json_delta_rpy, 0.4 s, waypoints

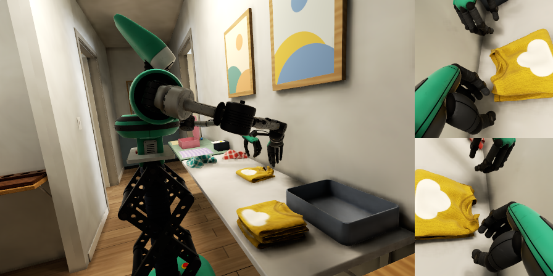R 546 -117 93, 1 -1 -100, 45 89 -1, 29, tips 15 25 124, 21 68 125, 4 69 125, -12 69 122, -28 71 109. L 546 91 93, 0 -1 -100, -45 89 -1, 28, tips 15 -25 124, 21 -68 125, 4 -69 125, -13 -69 122, -27 -71 109. Base. Camera -28 -964 408, 28 95 -16, 95 -29 -9

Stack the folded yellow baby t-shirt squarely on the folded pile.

{"right": {"position": {"x": -1.5, "y": 10.1, "z": -1.3}, "rotation": {"roll": 0.8, "pitch": 0.0, "yaw": 6.0}, "grip": 0.35, "thumb": {"thumb_x": 0.0, "thumb_y": -2.0, "thumb_z": 0.0}, "index": {"index_x": 0.0, "index_y": 3.0, "index_z": 0.0}, "middle": {"middle_x": 0.0, "middle_y": 3.0, "middle_z": 0.0}, "ring": {"ring_x": 0.0, "ring_y": 3.0, "ring_z": 0.0}, "little": {"little_x": 0.0, "little_y": 3.0, "little_z": 0.0}}, "left": {"position": {"x": -2.3, "y": -10.2, "z": -0.6}, "rotation": {"roll": -1.0, "pitch": -0.5, "yaw": -6.0}, "grip": 0.36, "thumb": {"thumb_x": 0.0, "thumb_y": 3.0, "thumb_z": 0.0}, "index": {"index_x": 0.0, "index_y": -3.0, "index_z": 0.0}, "middle": {"middle_x": 0.0, "middle_y": -3.0, "middle_z": 0.0}, "ring": {"ring_x": 0.0, "ring_y": -3.0, "ring_z": 0.0}, "little": {"little_x": 0.0, "little_y": -3.0, "little_z": 0.0}}, "base": {"forward": 0.2, "left": 0.1, "turn_left": 0.0}}
